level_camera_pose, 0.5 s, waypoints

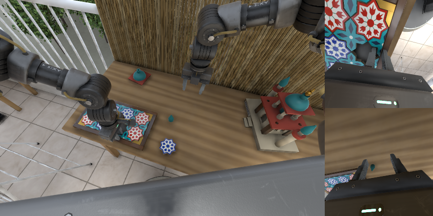R 135 506 423, 0 100 0, 95 0 -32, 63. L -195 615 250, 0 100 0, -31 0 -95, 18. Base. Head -8 57. Camera 647, 0 84 54, 100 0 0
R534626356500600500595500468063 L451654313500600500469500405018 B500500500 E500500

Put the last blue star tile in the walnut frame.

L455647312500600500468500405058
